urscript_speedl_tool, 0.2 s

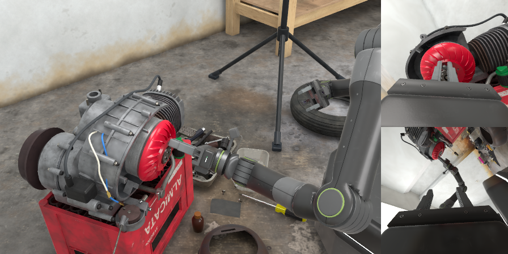R 391 802 1279, -63 -23 -74, 38 74 -56, 58. L -71 675 880, -90 -19 39, 22 56 80, 13. Camera 1117, -2 58 82, 100 4 0

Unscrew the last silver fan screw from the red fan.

speedl(in_tool([0.000, 0.000, 0.000, 0.00, 0.00, 0.00]), a=5) # right
rq_move(120) # right
speedl(in_tool([-0.001, -0.017, 0.000, -0.01, -0.01, -2.12]), a=5) # left
rq_move(237) # left
